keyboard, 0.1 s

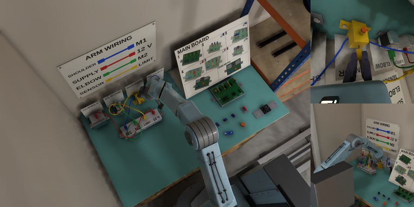R -93 1225 542, -57 79 24, -38 0 -92, 12. Base. Camera 1306, -1 93 38, 100 1 0

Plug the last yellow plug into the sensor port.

> f4 x12
